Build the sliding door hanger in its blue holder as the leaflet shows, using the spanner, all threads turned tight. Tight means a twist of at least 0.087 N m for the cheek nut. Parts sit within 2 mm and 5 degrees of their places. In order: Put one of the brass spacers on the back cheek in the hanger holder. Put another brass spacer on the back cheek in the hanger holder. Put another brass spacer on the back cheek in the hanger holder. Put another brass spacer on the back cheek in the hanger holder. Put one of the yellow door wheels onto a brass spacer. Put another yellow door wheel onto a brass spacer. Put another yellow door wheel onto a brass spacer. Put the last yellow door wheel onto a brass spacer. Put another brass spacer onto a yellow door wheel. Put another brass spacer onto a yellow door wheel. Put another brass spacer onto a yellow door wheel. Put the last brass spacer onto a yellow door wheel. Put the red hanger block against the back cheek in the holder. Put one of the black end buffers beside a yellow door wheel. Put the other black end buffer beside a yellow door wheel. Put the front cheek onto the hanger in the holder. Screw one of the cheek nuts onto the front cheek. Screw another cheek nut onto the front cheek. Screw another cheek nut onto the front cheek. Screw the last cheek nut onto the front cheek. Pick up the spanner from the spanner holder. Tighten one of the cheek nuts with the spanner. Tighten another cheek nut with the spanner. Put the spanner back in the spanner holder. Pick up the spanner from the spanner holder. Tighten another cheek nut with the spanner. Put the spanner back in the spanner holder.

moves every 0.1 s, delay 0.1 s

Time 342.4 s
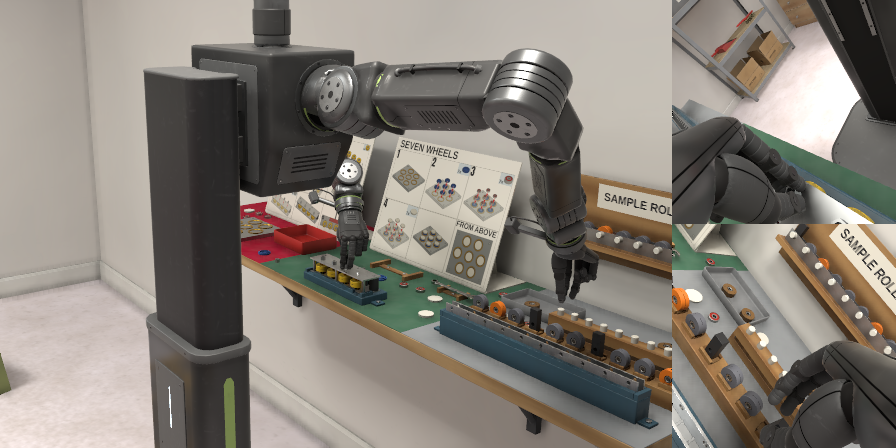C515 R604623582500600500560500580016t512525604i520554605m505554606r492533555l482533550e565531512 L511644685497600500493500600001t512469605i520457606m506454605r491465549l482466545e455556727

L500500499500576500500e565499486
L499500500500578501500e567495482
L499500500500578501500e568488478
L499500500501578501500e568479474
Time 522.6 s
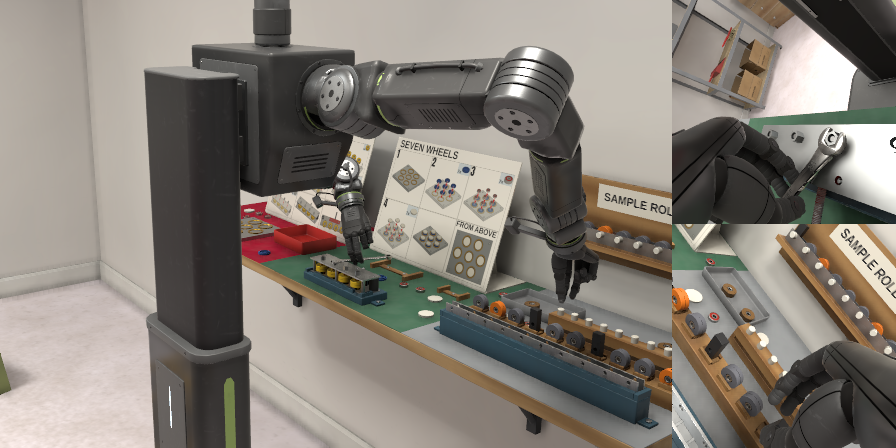C515 R604624582500600500560500580016t512525604i520554605m505554606r492533555l482533550e565531512 L518644695526597501502499600006t512470604i520451604m505452605r492465547l482468546e438587712

L499500497500505500500e505498503
L499500496500506500500e506496504
L498500496500506500500e506494505
L498500496500506500500e506494505
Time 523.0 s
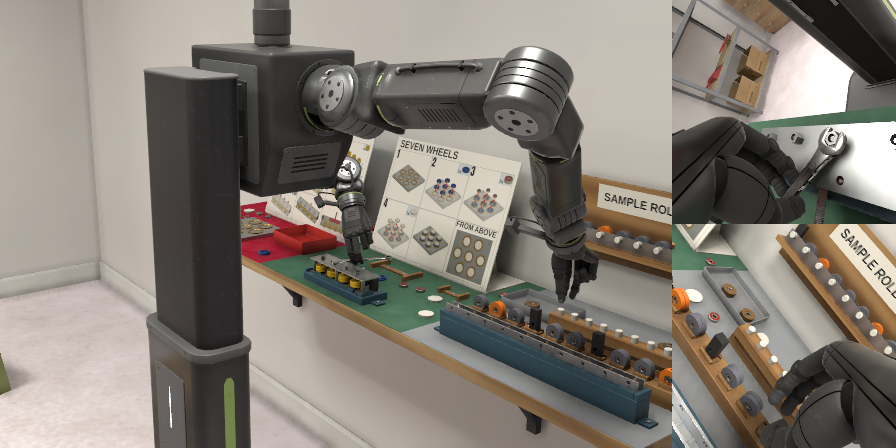C515 R604623582500600500560500580016t512525604i520554605m505554606r492533555l482533550e565531512 L518644695526597500506499600006t512470604i520452604m506452605r492465547l482468546e439586713

L498500496500506500500e506495505
L498500497500505500500
hold
hold
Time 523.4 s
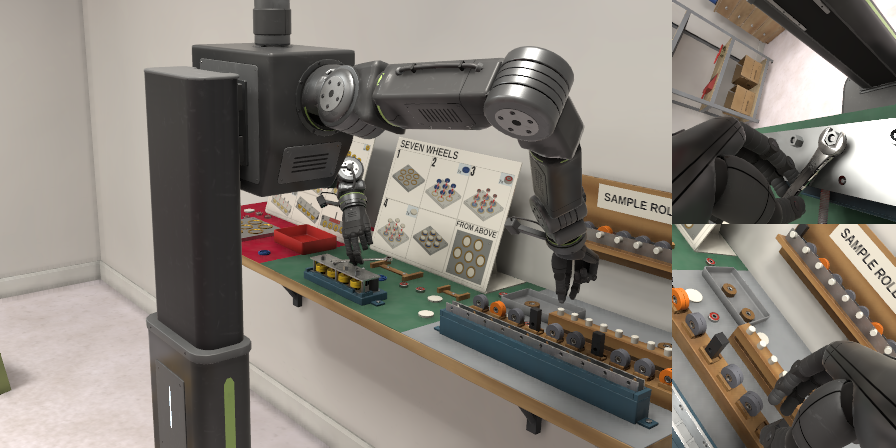C515 R604624582500600500560500580016t512525604i520554605m505554606r492533555l482533550e565531512 L518644694526597498512498599006t512471604i520452604m506452605r492465547l482468546e441585715

hold
hold
L498500501500494500500e497496502
L498500503500489500500e494491505
L500500504500489500500
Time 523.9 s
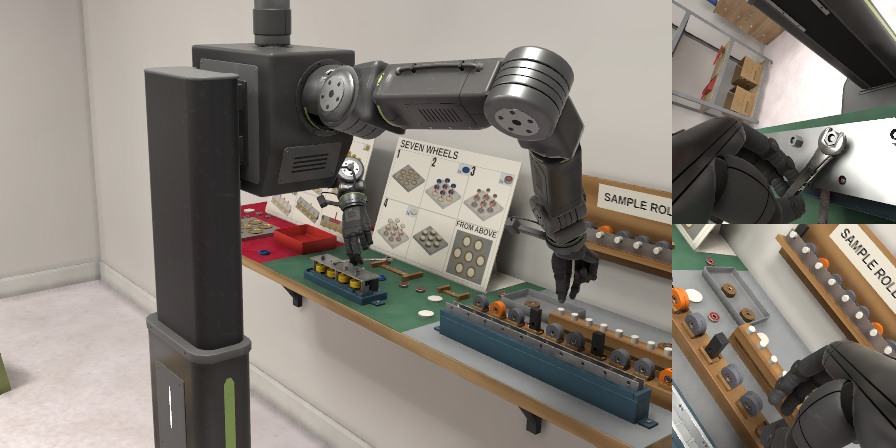C515 R604623582500600500560500580016t512525604i520554605m505554606r492533555l482533550e565530512 L518644694526597499511499599006t512470604i520451604m506452605r492465547l482468546e441584715

L501500504500492500500
L504500504
L506500504
L509499503
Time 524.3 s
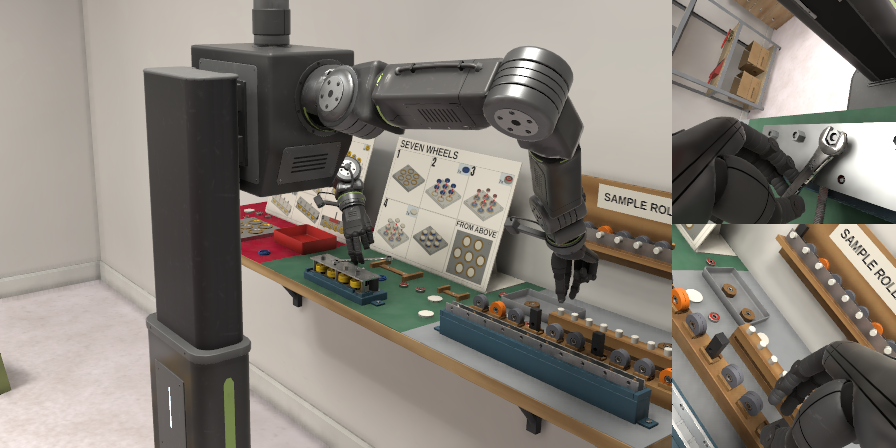C515 R603623582500600500560500580016t512525604i520554605m505554606r492533555l482533550e565531512 L519644695525597501502499600006t512470604i520451604m506451605r492465547l482468546e440582716

L510497503
L508494502
L503490502500498499500
L497486504500493500500
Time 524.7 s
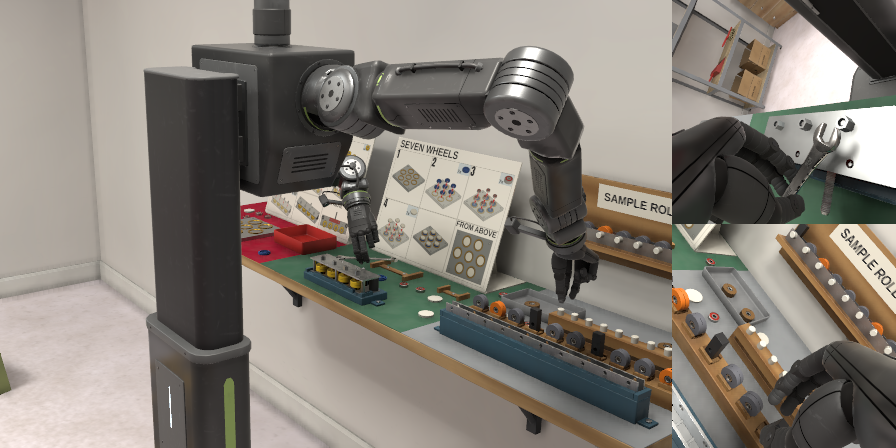C515 R604623582500600500560500580016t512525604i520554605m505554606r492533555l482533550e565531512 L522644696525597501502499600006t513469603i520451604m506451605r492465547l482468546e442583716

L491483508500487501500
L485482513499478503500
L480482519498469506500
L476484524497460508500
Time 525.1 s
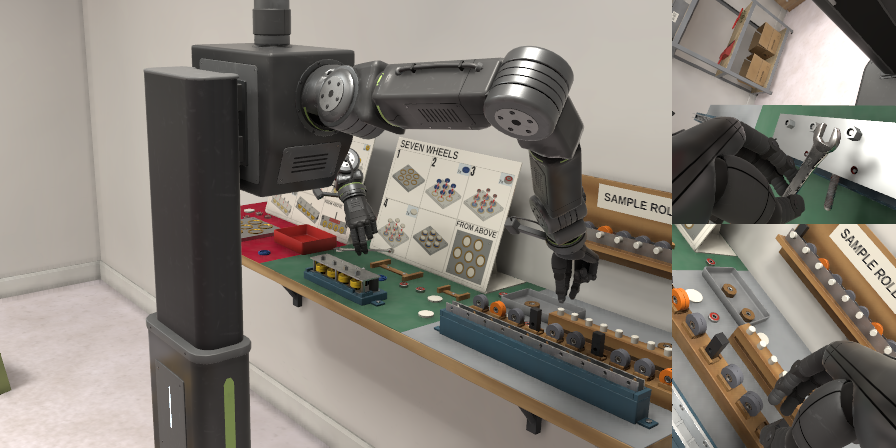C515 R604623582500600500560500580016t512525604i520554605m505554606r492533555l482533550e565530512 L519639699524597504487499599006t513469603i520451604m506451605r492465547l482468546e438580717

L472487528495454509500
L470493530494450509500
L470499531493448508500
L470507530492447507500
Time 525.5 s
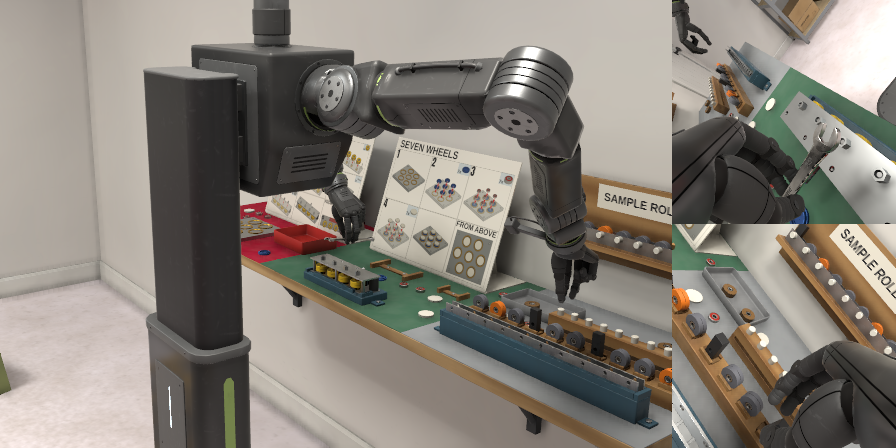C515 R603623582500600500560500580016t512525604i520554605m505554606r492533555l482533550e565530512 L511636707511599508443499582006t513469603i520451604m506451605r492465547l482468546e427572719

L471514530491448506500
L472518528492451504500
L474519525493455502500
L478516521496463501500
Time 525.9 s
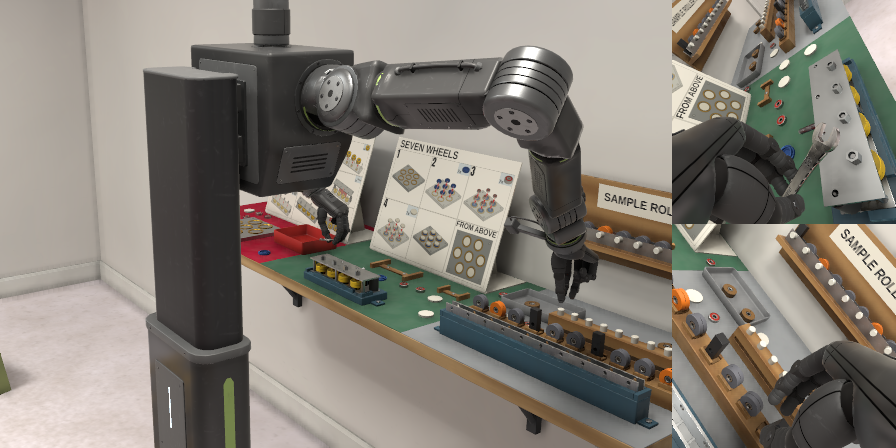C515 R603623582500600500560500580016t512525604i520554605m505554606r492533555l482533550e565531512 L503640717501600502409500541006t513469603i520451604m506451605r492465547l482468546e417564718

L483513516498471500500
L489508510499481500500
hold
hold
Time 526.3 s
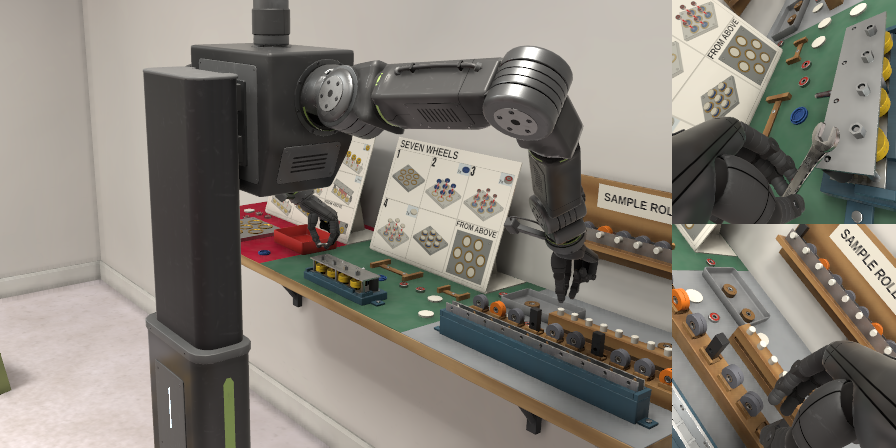C515 R603623582500600500560500580016t512525604i520554605m505554606r492533555l482533550e565531512 L498644722500600500401500512006t513469603i520451604m506451605r492465547l482468546e414560717

L498500500
L498500500501500500500
hold
hold
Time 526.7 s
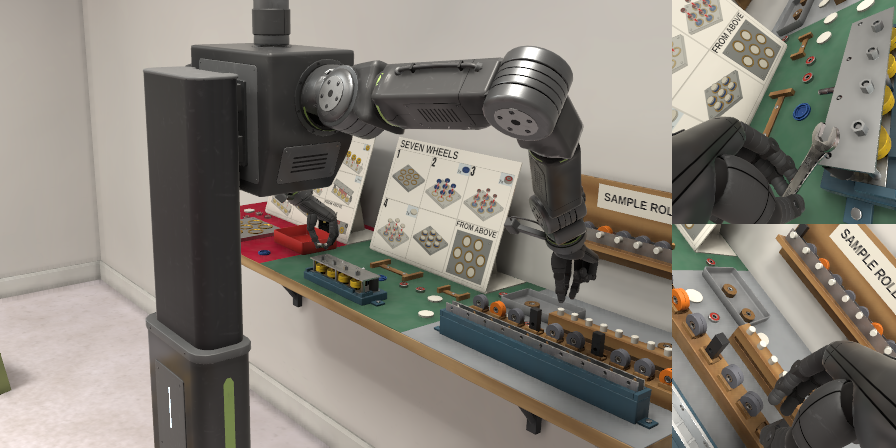C515 R603623582500600500560500580016t512525604i520554605m505554606r492533555l482533550e565531512 L497644722500600500400500510006t513469603i520451604m506451605r492465547l482468546e413559717

hold
L500498499501500492500
L500497499502500484500
L500497499504500479500e488499493
L500498501505499478500
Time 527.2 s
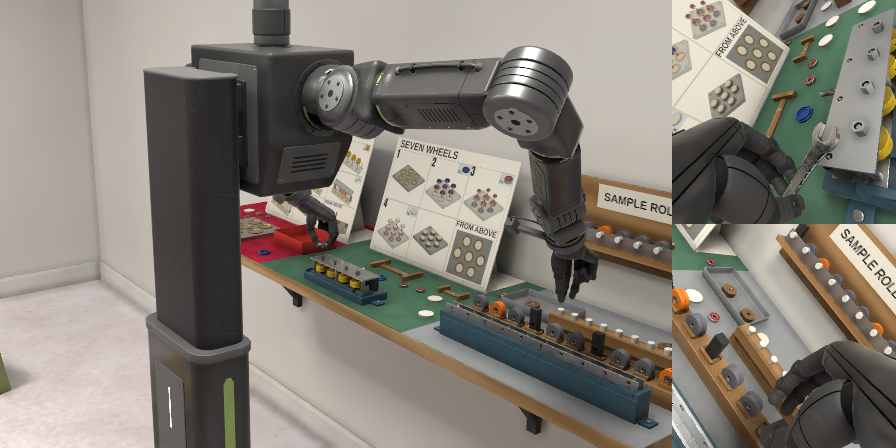C515 R604623582500600500560500580016t512525604i520554605m505554606r492533555l482533550e565531512 L498644722506600500401506510006t513469603i520451604m506451605r492465547l482468546e412559717

L501498502507497478500
L503498503510495478500
L506497503514493483500
L512495502518491491500e500507496
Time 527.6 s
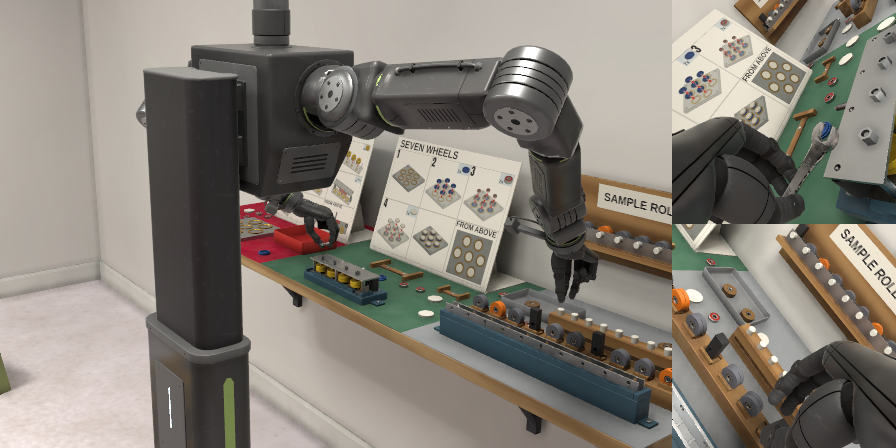C515 R603623582500600500560500580016t512525604i520554605m505554606r492533555l482533550e565530512 L500643721529596505405528510005t513469603i520451604m506451605r492465547l482468546e406565711

L520495498519490499500e521486522
L525496496516489507500e533481533
L525499495512489512500
L529500492508489517500
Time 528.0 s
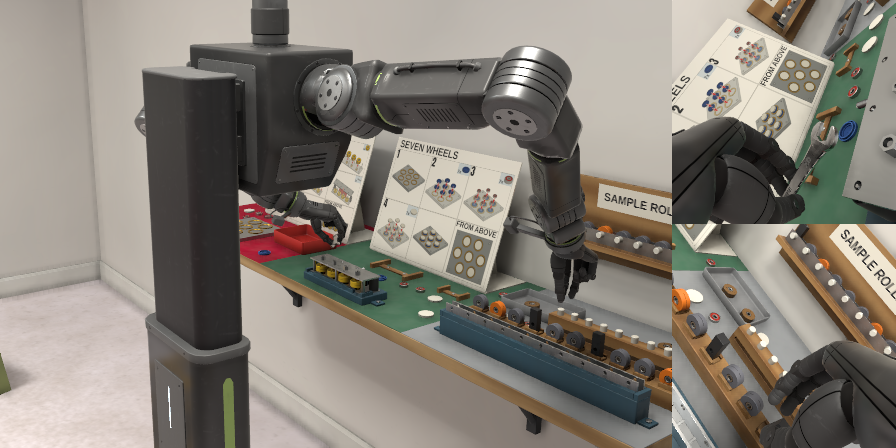C515 R603623582500600500560500580016t512525604i520554605m505554606r492533555l482533550e565531512 L506642722535590525406534507005t513469603i520451604m506451605r492465547l482468546e409566712

L536501485503489521500
L546502478500489523500
L553502473497488523500
L557502467497488520500
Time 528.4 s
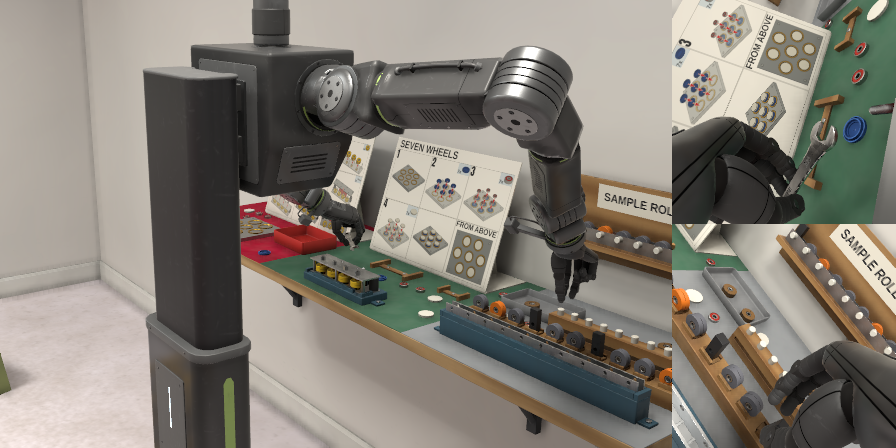C515 R603623582500600500560500580016t512525604i520554605m505554606r492533555l482533550e565531512 L516642720514593534402517495005t513469603i520451604m506451605r492465547l482468546e421571717

L557502461497488514500
L555503457498487508500e572538486
L551504456499487504500e569533482
L549503458499487502500
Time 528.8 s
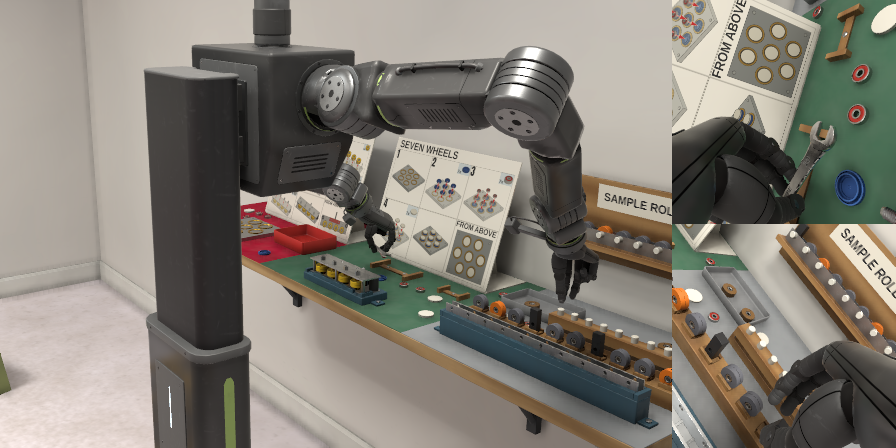C515 R604624582500600500560500580016t512525604i520554605m505554606r492533555l482533550e565531512 L533644709493595532402499482005t513469603i520451604m506451605r492465547l482468546e443584715

L546503460500488501500
L544503462500489500500
L541504464500489500500
L539504465499490500500e554506475
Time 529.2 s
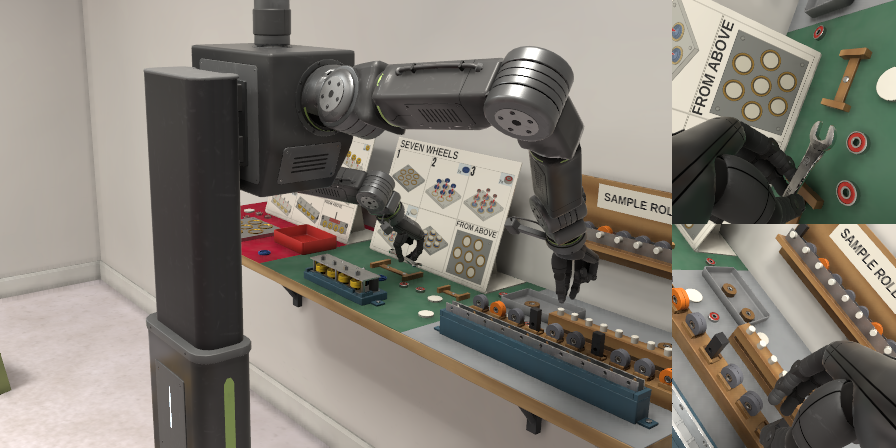C515 R604623582500600500560500580016t512525604i520554605m505554606r492533555l482533550e565531512 L547645696487595530405497469005t513469603i520451604m506451605r492465547l482468546e462593708

L537503467499490500500e563482491
L534503470499491500500e567465499
L531502475500492500500e565460498
L528502478500492500500e555468491
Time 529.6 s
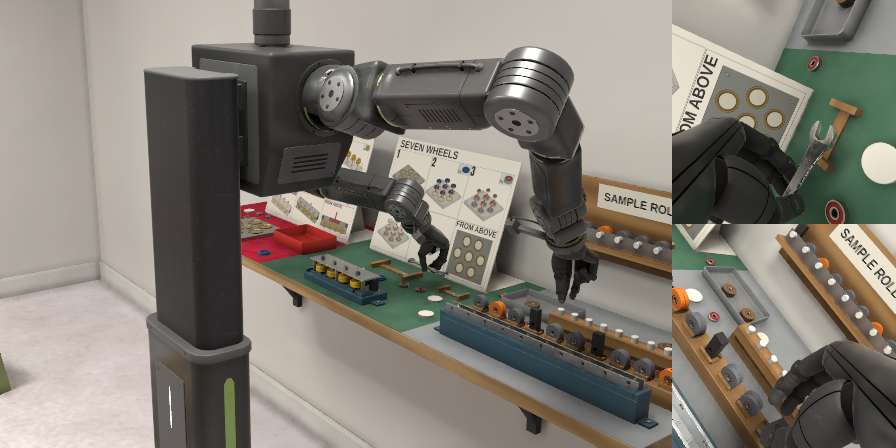C515 R604624582500600500560500580016t512525604i520554605m505554606r492533555l482533550e565531512 L559647685484595528409496460005t513469603i520451604m506451605r492465547l482468546e479591702

L526503480500493500500e545479483
L522506482500494500500e534491479
L517511486499495500500e524499478
L510515490
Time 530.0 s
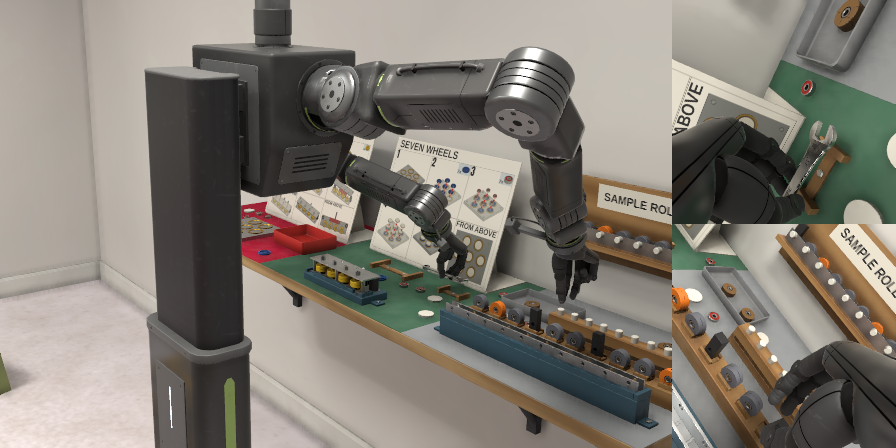C515 R604624582500600500560500580016t512525604i520554605m505554606r492533555l482533550e565531512 L567648678481595526412496453005t513469603i520451604m506451605r492465547l482468546e495583698

L505517495
L501517497
L500516499
L499513499
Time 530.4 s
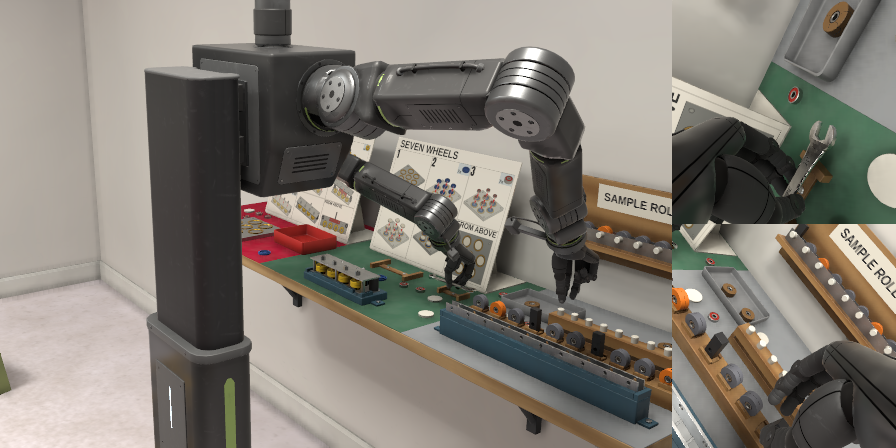C515 R604624582500600500560500580016t512525604i520554605m505554606r492533555l482533550e565531512 L570653676480595525413495450005t513469603i520451604m506451605r492465547l482468546e498585693

L499510500
hold
L499503500
hold
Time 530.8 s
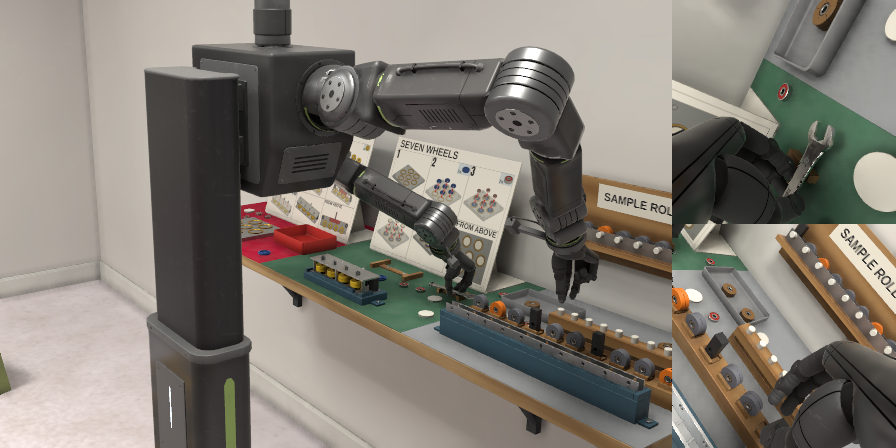C515 R604623582500600500560500580016t512525604i520554605m505554606r492533555l482533550e565531512 L570657676480595525413495450005t513469603i520452604m506451605r492465547l482468546e498586691

hold
hold
hold
hold
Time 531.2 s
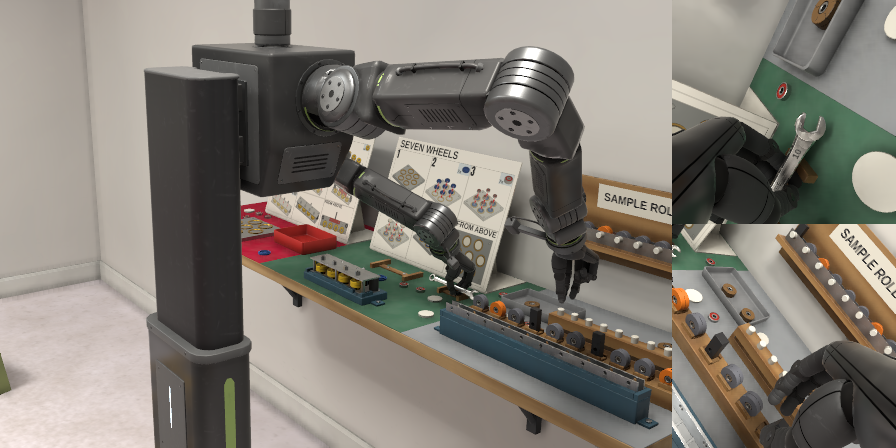C515 R604624582500600500560500580016t512525604i520554605m505554606r492533555l482533550e565531512 L570657676480595525413495450000t513462601i520454603m505455604r492465547l482468546e498586691

hold
hold
hold
hold
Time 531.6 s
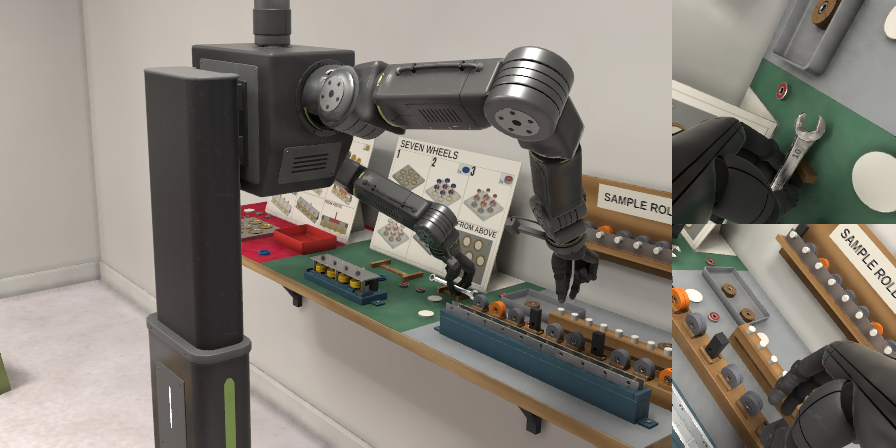C515 R604623582500600500560500580016t512525604i520554605m505554606r492533555l482533550e565531512 L570657676481595525413495450000t513461601i520454603m505455604r492465547l482468546e498586691

hold
hold
hold
hold
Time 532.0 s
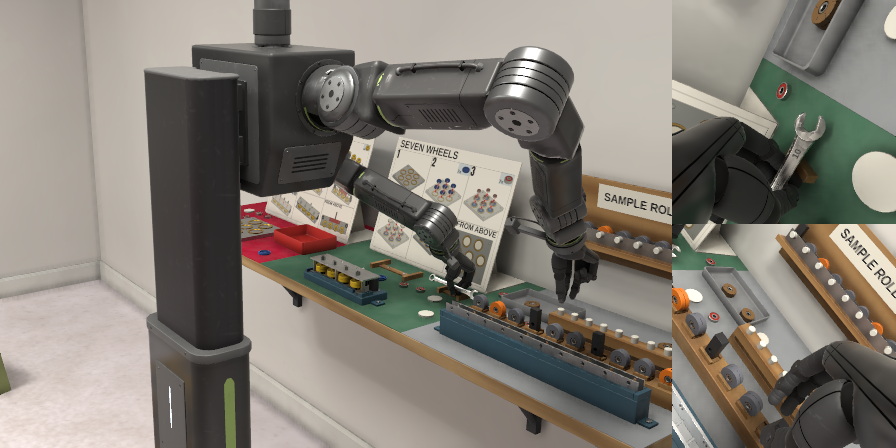C515 R604623582500600500560500580016t512525604i520554605m505554606r492533555l482533550e565530512 L570657676481595525413495450000t513461601i520454603m505455604r492465547l482468546e498586691

hold
L499500501500501500500
L499501502500503500500
L499501504500504500500
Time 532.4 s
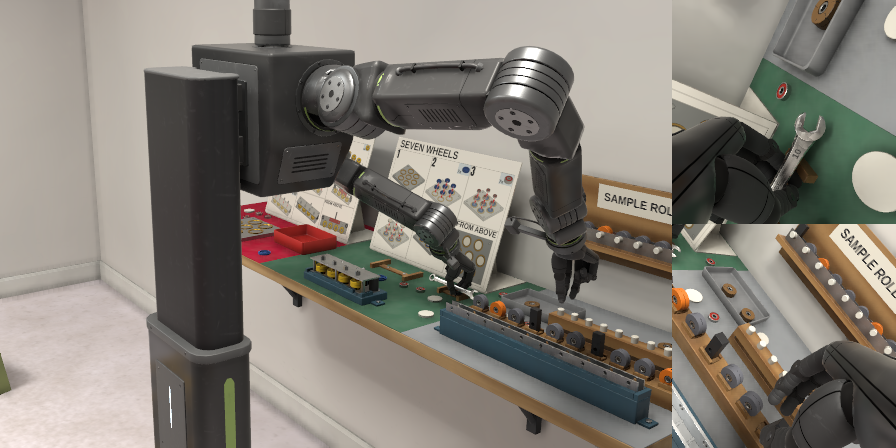C515 R604623582500600500560500580016t512525604i520554605m505554606r492533555l482533550e565530512 L570657676481595525413495450000t513461601i520454603m505455604r492465547l482468546e498586691

L498501506500505500500
L499500506500505500500
L499500506500505500500
hold
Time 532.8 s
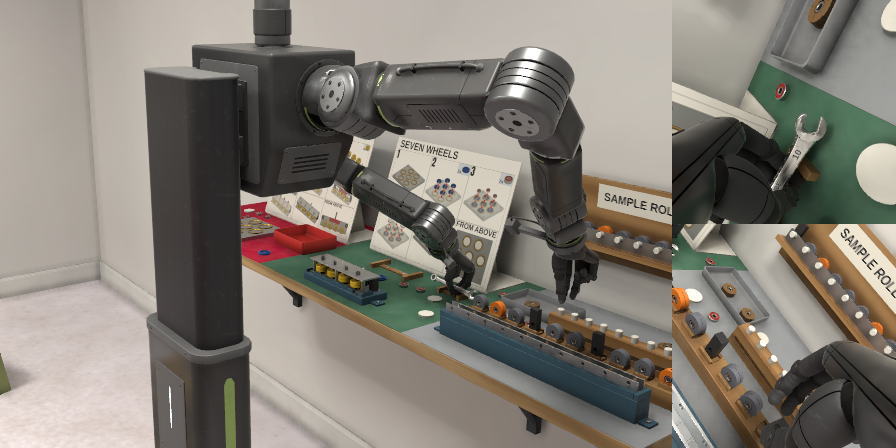C515 R604624581500600500560500580016t512525604i520554605m505554606r492533555l482533550e565531512 L570657677482595526411495455000t513461601i520455603m505455604r492465547l482468546e497586693

hold
hold
hold
hold
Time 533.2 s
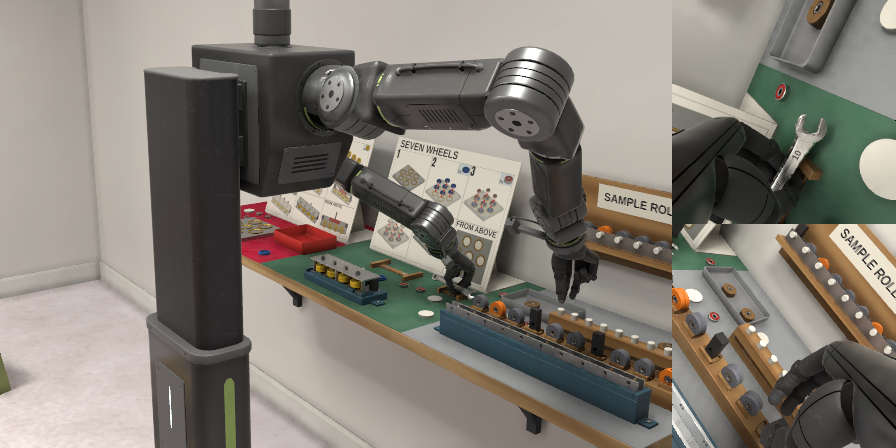C515 R604623581500600500560500580016t512525604i520554605m505554606r492533555l482533550e565531512 L570657678482595526410495457000t513462601i520455603m505455604r492465547l482468546e496586694

Lt500512504i501492503m500492502r500501505l500499503
Lt500517504i501484503m500487502
Lt500516503i501481503l500499503
Li501479503r500500502
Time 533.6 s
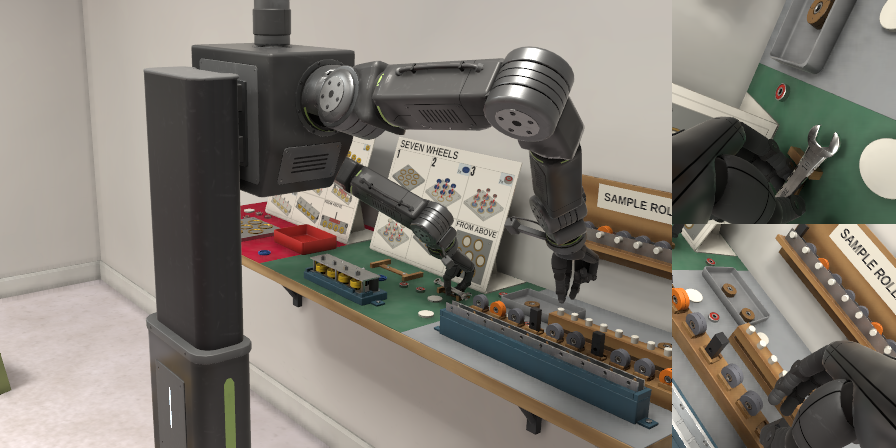C515 R603623581500600500560500580016t512525604i520554605m505554606r492533555l482533550e565531512 L570657678482595526410495457011t513473604i519454603m505446605r492466552l482467548e496586694

Li500481502r500500502l500500501
L499502501i500484502
Lr500500502
Li501497501r500500502
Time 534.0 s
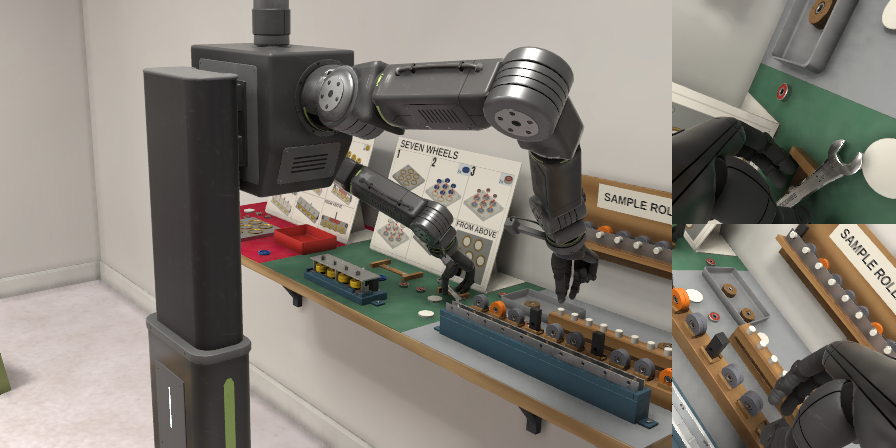C515 R604624582500600500560500580016t512525604i520554605m505554606r492533555l482533550e565531512 L570657678482595526410495457028t513479605i519435606m505442606r492466554l482467550e496586694

Li501504500
Li501505500
Li501506500
Li501507500
Li501506499
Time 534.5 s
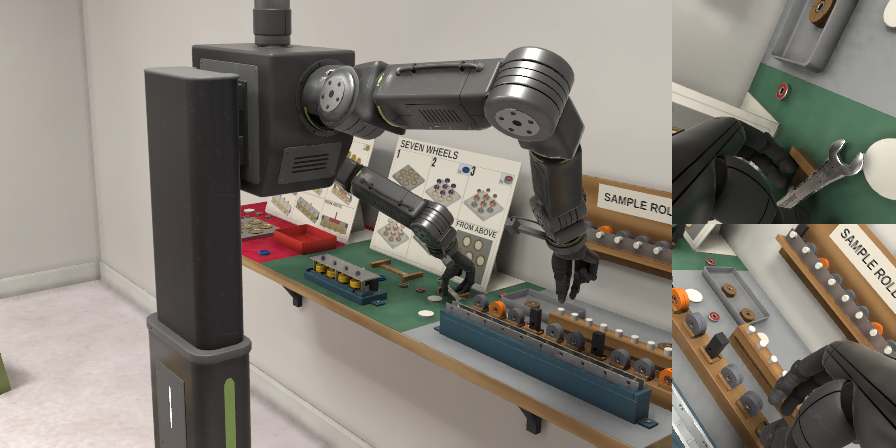C515 R604624582500600500560500580016t512525604i520554605m505554606r492533555l482533550e565531512 L570657678483595527410496457027t513479605i520438606m505442606r492466555l482467550e496586694

Li500506499
hold
Li499505499
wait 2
L497491499500501497500i500505499
L495484499499503494500
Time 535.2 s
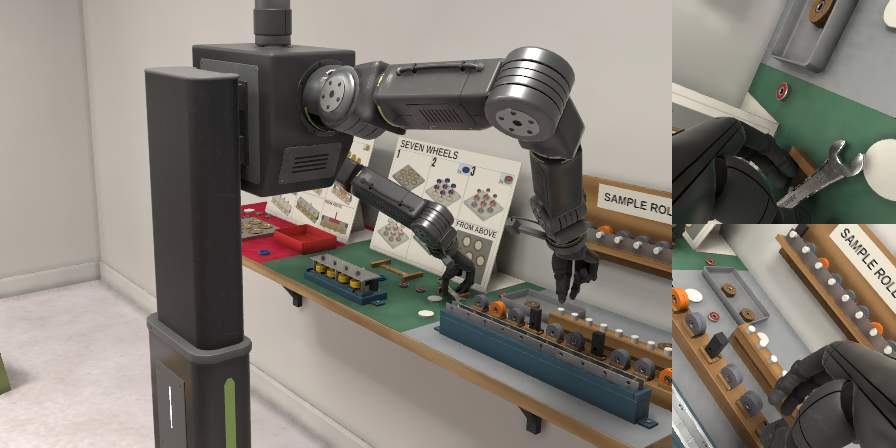C515 R604624582500600500560500580016t512525604i520554605m505554606r492533555l482533550e565530512 L571657678483595527410496457025t513479605i520442605m505442606r492466555l482467550e496586694

L494481499498505488500
L492484499497507484500i500499500e478497523
L492490498496509481500i500497501
L491494498495511480500
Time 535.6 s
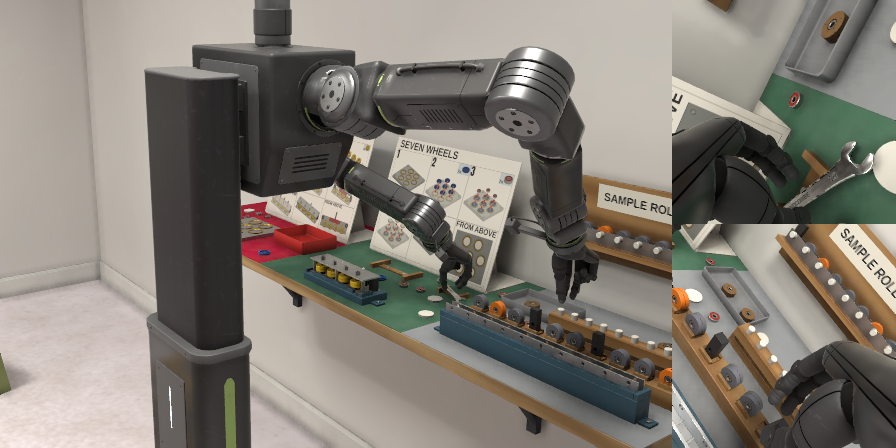C515 R604624582500600500560500580016t512525604i520554605m505554606r492533555l482533550e565530512 L570653678493596526408503460023t513479605i520446605m505442606r492466555l482467550e492585699

L491496498494512479500
L491498498494512479500i500499500
L492500499494512480500
L494504499494511482500
